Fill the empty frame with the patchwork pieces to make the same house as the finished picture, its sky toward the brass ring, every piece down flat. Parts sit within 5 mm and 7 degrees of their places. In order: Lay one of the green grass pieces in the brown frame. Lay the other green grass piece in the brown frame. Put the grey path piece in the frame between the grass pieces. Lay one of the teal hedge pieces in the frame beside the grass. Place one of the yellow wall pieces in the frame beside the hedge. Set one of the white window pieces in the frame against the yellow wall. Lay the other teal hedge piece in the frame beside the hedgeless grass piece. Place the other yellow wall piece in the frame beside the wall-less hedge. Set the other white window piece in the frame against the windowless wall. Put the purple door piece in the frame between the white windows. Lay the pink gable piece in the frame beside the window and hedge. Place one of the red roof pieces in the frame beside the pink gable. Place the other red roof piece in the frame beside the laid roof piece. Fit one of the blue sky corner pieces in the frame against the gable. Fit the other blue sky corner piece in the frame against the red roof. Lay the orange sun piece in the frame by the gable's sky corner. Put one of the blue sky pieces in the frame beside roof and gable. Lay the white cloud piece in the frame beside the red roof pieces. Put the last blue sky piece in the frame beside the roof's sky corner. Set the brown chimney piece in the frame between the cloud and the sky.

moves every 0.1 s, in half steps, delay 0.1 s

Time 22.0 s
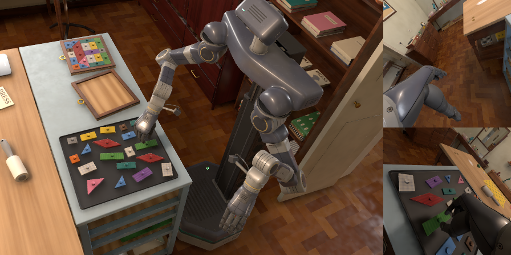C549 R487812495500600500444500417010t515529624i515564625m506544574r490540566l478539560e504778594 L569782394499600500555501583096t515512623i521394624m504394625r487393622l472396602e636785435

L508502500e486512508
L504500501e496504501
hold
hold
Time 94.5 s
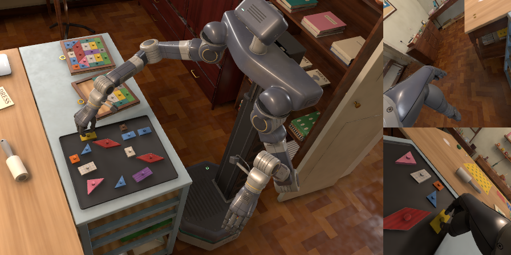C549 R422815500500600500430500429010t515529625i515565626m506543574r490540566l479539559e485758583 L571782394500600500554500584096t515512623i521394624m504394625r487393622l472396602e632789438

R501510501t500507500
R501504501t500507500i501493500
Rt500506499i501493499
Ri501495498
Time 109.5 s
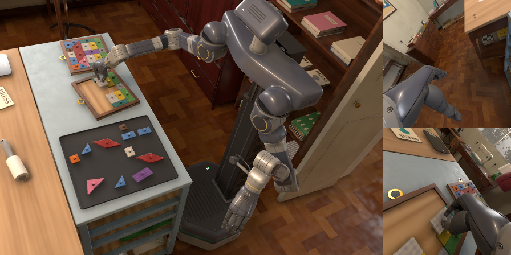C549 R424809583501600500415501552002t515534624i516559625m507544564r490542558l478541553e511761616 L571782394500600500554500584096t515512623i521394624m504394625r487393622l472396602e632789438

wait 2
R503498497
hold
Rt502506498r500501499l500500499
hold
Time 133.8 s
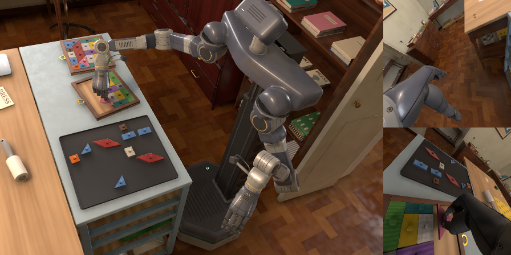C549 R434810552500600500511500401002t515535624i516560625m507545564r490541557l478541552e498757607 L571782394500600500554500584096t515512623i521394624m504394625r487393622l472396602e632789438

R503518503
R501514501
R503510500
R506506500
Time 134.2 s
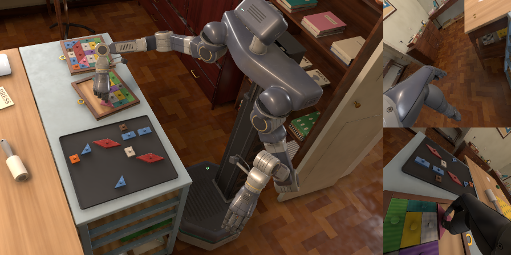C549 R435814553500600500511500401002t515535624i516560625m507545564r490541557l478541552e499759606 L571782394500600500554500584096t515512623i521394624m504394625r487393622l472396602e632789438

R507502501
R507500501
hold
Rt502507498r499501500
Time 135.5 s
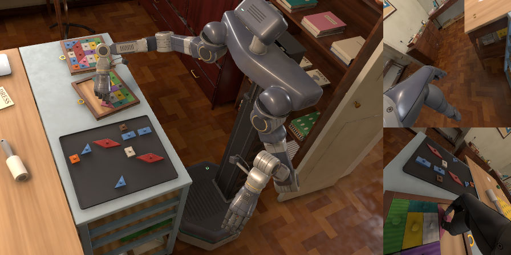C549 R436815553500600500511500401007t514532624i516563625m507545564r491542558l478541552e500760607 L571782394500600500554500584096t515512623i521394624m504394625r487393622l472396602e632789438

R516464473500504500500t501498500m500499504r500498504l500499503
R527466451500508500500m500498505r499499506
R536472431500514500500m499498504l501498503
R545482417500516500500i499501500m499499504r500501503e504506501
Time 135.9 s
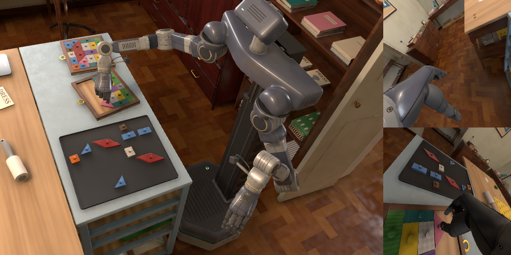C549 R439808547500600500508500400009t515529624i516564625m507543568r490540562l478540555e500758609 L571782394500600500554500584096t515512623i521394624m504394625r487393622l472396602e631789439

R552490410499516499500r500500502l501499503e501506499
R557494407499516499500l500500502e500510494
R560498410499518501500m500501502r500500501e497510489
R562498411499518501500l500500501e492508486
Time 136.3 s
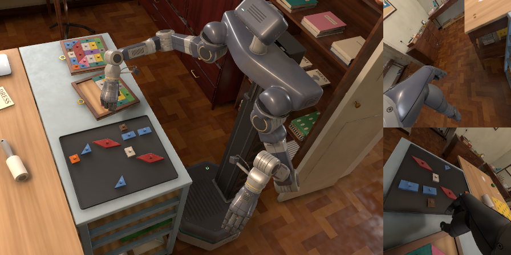C549 R449805528500600500495500400009t515529624i515566625m506542572r490540565l479539558e501760608 L571782394500600500554500584096t515512623i521394624m504394625r487393622l472396602e632789438

R564498414500518500500e486508480
R566500416499518499500m500501501e482508473
R567500417499516499500e479508467
R570498420500516500500e475510460
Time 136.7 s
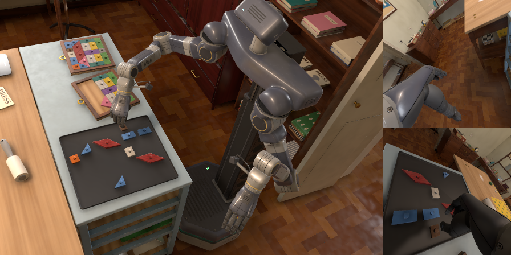C549 R463805508500600500482500402010t515529624i515566625m506543574r490540566l479539559e498761604 L571782394500600500554500584096t515512623i521394624m504394625r487393622l472396602e632789438

R574498421500518500500e475516452
R577500424500518500500e477522442
R574504427500516500500e479526433
R570508434497516500500e486528435
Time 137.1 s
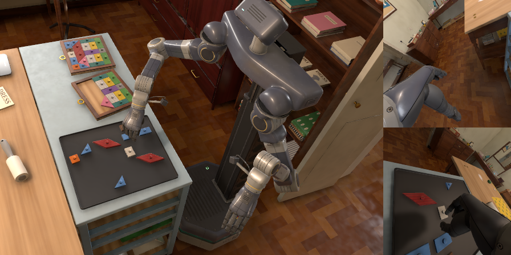C549 R478805491500600501470501405010t515529624i515566625m506543574r490540566l479539559e492764593 L571782394500600500554500584096t515512623i521394624m504394625r487393622l472396602e631789438

R561512445497514500500
R547520462500510500500
R534524475500506500500
R519520487500504500500
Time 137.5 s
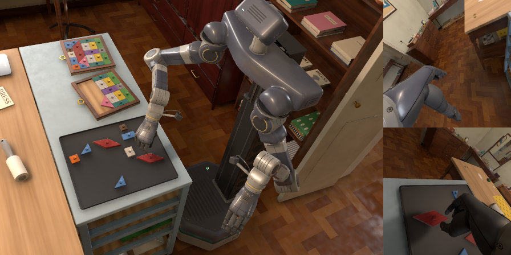C549 R491808479500600500461500408010t515529624i515566625m506543574r490540566l479539559e491770580 L571782394500600500554500584096t515512623i521394624m504394625r487393622l472396602e632789438

R507514496
hold
hold
hold
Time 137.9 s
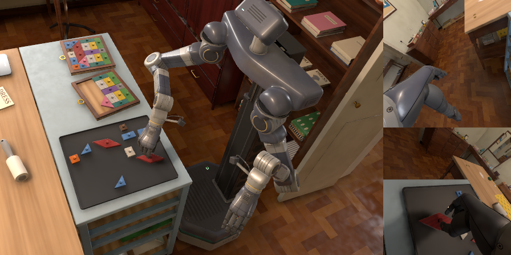C549 R494812476500600500459500409010t515529624i515566625m506543574r490540566l479539559e492773577 L571782394500600500554500584096t515512623i521394624m504394625r487393622l472396602e632789438

hold
hold
R499500504
hold
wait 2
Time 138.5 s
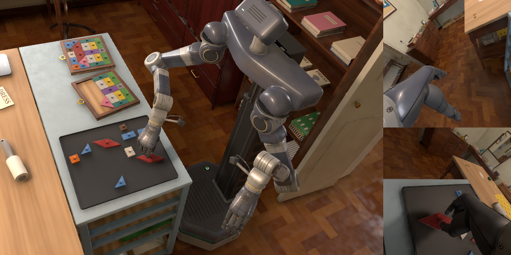C549 R493812477500600500459500409010t515529624i515566625m506543574r490540566l479539559e492773578 L571782394500600500554500584096t515512623i521394624m504394625r487393622l472396602e632789438

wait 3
R503512503
R503524503
R501524501
R501516501t500504500i500496500
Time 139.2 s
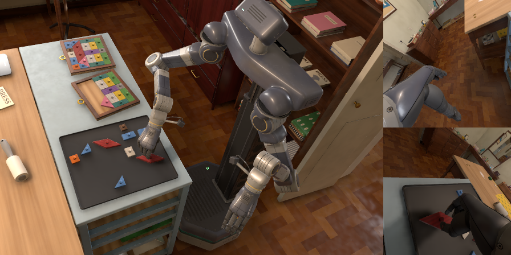C549 R493815477500600500459500409010t515529624i515566625m506543574r490540566l479539559e493774578 L571782394500600500554500584096t515512623i521394624m504394625r487393622l472396602e632789438

R501510501i501495500
R501506501t500504500i501495500
Rt500504500i501495500
Rt500499500i500495500
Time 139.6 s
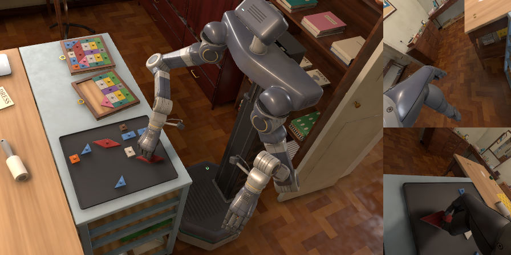C549 R494817477500600500459500409004t515533624i516561625m506543574r490540566l479539559e494775579 L571782394500600500554500584096t515512623i521394624m504394625r487393622l472396602e632789438

Ri500494500
Rt500503499i500497499
R501494504t501510498i501494498m500500497r500500498l500501498
R500484506r500500497l501500497
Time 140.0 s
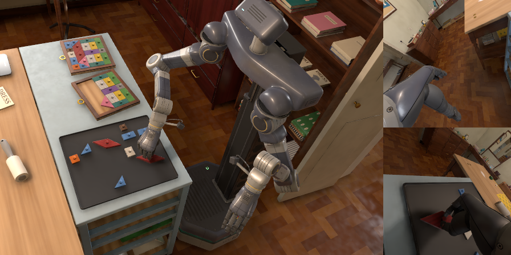C549 R494817477500600500459500409004t515532624i516558626m506543574r490540566l479539559e494775579 L571782394500600500554500584096t515512623i521394624m504394625r487393622l472396602e632789438

R494470508500504500500i501493498m500500497r500500497l501500497e489484503
R486460517500508500500m500500497r500500497l501500498e487480507
R471456534500516500500m500500497r500500497l500500498e496484524
R454460550499524501500m500500497r500500497l500501498e505488540
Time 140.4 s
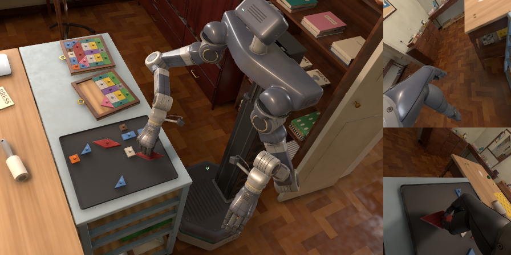C549 R492812479500600500457500410002t515534624i516558626m506544571r490540562l479539556e492772580 L571782394500600500554500584096t515512623i521394624m504394625r487393622l472396602e631789438

R443472565500528500500
R436484574500532500500m500500497r500501498l500501498
R434492576500536500500
R434498576500536500500e528500548
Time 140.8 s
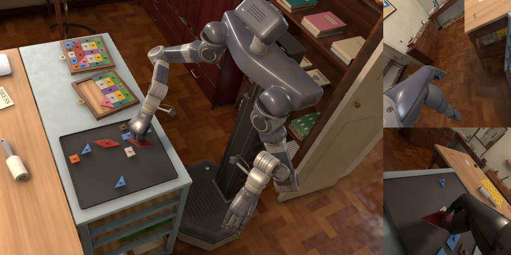C549 R480806492500600500439500421002t515534624i516558626m506544567r490540560l479540553e496771590 L571782394500600500554500584096t515512623i521394624m504394625r487393622l472396602e631789438

R434500576500534500500t500508498m500501498r499501499l500501499e526496544
R436500577501534501500e527498538
R438498577501536501500e527500533
R438498577500536500500e525500529
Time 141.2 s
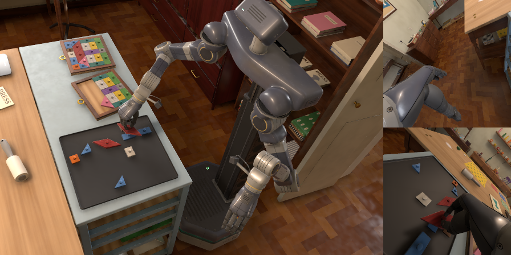C549 R465805508500600500420500440002t515534625i516558626m506545565r490542558l479541552e502771600 L571782394500600500554500584096t515512623i521394624m504394625r487393622l472396602e632789438

R438498577500536500500e524498524
R440500579500534500500e520498520
R440500579501534501500e515498516
R441498577501536501500e510496513
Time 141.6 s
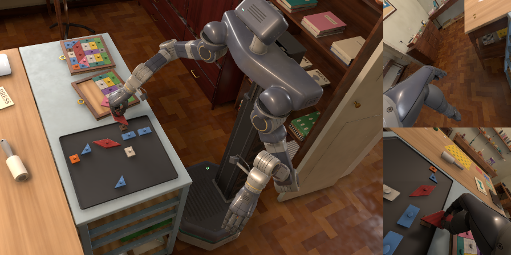C549 R452805525500600499407500463002t515534625i516558626m506545564r490542558l478541552e508771606 L571782394500600500554500584096t515512623i521394624m504394625r487393622l472396602e631789438

R441498577500536500500e507494510
R443500579500534500500e506496509
R444500580500534500500e503496506
R446500579501534501500e499494504
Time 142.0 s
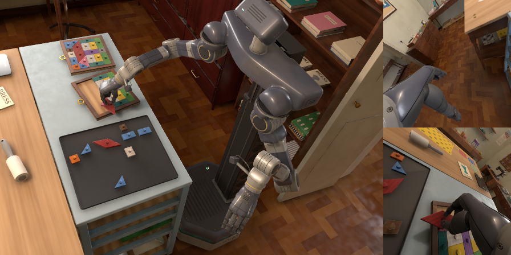C549 R438805542500600499401500489002t515534625i516558626m506545564r490542558l478541552e510770608 L571782394500600500554500584096t515512623i521394624m504394625r487393622l472396602e631789438

R451502573501532501500e497494503
R458506563501528501500e494496500
R467510549500522500500e496498499
R477510537500516500500e497500497
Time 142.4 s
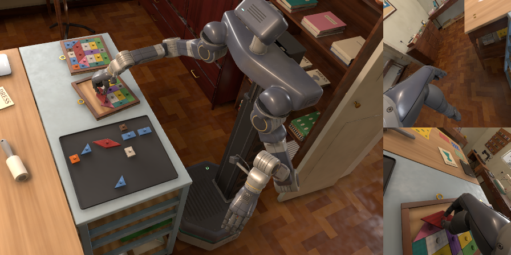C549 R427807558500600500401500513002t515534625i516558626m506545564r490542558l478541552e510769609 L571782394500600500554500584096t515512623i521394624m504394625r487393622l472396602e632789438

R489510520501510501500e500502497
R497510508
R500506503
R501502501
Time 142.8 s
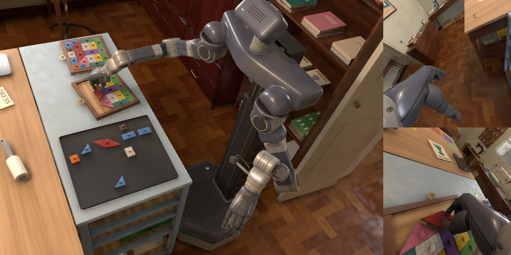C549 R424809563500600500402500521002t515534625i516558626m506545564r490542558l478541552e509769609 L571782394500600500554500584096t515512623i521394624m504394625r487393622l472396602e631789438

hold
hold
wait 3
R504498499
hold
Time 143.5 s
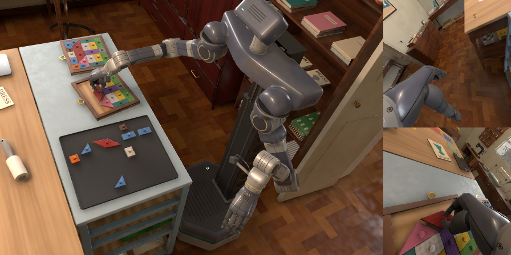C549 R424809563500600500402500521002t515534625i516558626m506545564r490542558l478541552e510770609 L571782394500600500554500584096t515512623i521394624m504394625r487393622l472396602e631789438

R503498500
hold
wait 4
R501508499500502500500
R503518497
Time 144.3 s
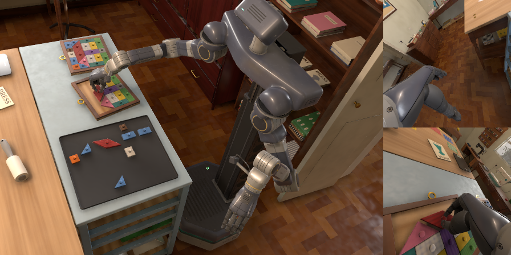C549 R424809563500600500402500521002t515534625i516558626m506545564r490542558l478541552e510770609 L571782394500600500554500584096t515512623i521394624m504394625r487393622l472396602e631789438

R503520497
R503516500
R503514500
R503510500
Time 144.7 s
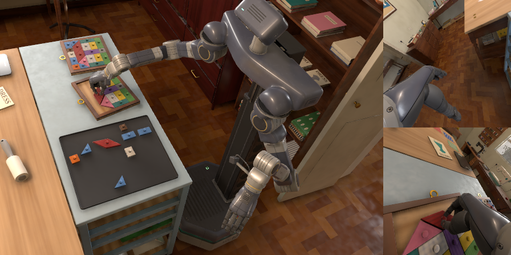C549 R424814563500600500402500522002t515534625i516558626m506545564r490542558l478541552e510771608 L571782394500600500554500584096t515512623i521394624m504394625r487393622l472396602e631789438

R504506501
R507502501
R507502501
hold
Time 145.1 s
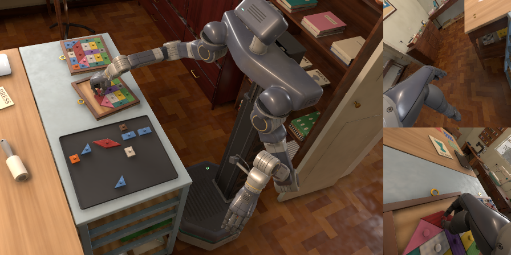C549 R425815563500600500402500522002t515534625i516559626m506545564r490542558l478541552e511772607 L571782394500600500554500584096t515512623i521394624m504394625r487393622l472396602e631789438

hold
Rt501505499i501494498r500501499
R501498501t500502499i500498499r500500499
Rt500499500i500501500r500499500
R503496500t500498500i500502500r500500501
R503490500t500497500i500503500
